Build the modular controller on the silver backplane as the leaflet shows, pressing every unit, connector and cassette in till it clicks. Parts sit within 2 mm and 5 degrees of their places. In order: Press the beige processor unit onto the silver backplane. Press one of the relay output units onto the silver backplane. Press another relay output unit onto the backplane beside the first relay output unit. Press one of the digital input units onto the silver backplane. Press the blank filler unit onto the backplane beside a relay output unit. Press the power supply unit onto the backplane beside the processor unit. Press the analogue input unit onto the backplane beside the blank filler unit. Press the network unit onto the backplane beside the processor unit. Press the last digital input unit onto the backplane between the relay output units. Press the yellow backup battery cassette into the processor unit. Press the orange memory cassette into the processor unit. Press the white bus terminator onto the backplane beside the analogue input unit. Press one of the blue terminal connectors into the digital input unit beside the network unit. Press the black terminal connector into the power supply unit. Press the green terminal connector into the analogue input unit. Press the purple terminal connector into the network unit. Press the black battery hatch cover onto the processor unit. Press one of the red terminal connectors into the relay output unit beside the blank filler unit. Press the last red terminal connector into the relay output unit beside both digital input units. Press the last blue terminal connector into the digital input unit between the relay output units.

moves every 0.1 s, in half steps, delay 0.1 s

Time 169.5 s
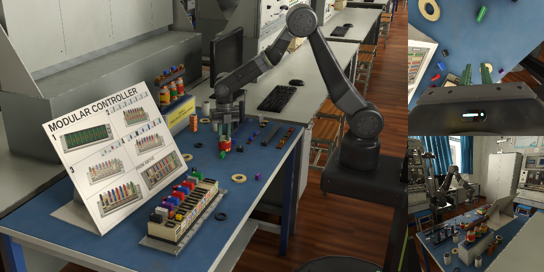C524 R519690659500600496598501521021e582568635

R549498616500526500500
R549498616500526500500
R549498616500526500500
R549500616500526500500
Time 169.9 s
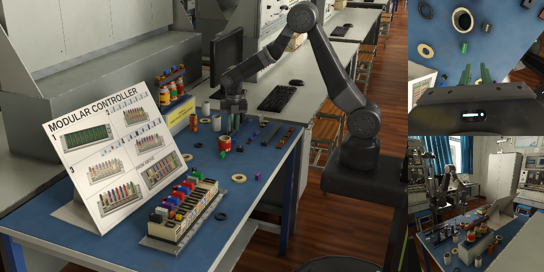C524 R529690684500600495600500502021e585568647

R549500616500528500500
R549500616500528498500
R547500616502526500500
R547500616502526500500
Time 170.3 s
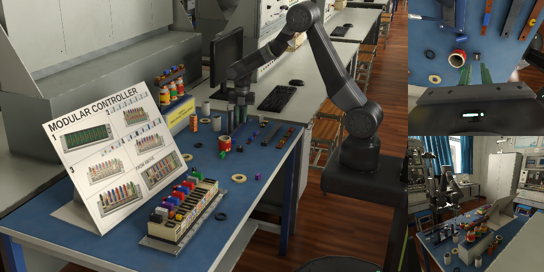C524 R539690709499600495598500482021e588570661

R549500614500526500500
R549498614500526500500
R549498614500526500500
R547498616500526500500
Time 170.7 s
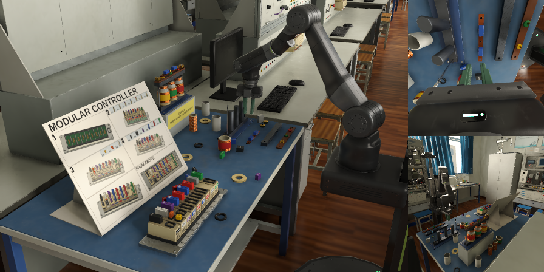C524 R550691734498600495593500463021e592574675

R547500616500526500503
R547500614500526500500
R547500614500526500500
R547500614502526500500
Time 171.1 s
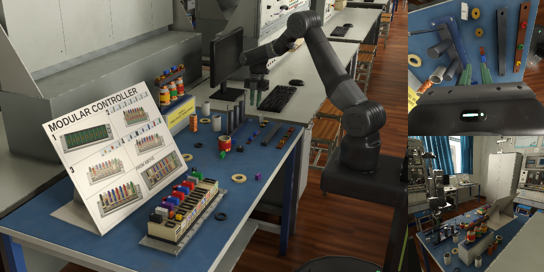C524 R560691759496600494584500446021e595581689

R546508609502526500503
R538534591500526500503
R528560566500522500503
R515558534502514500500
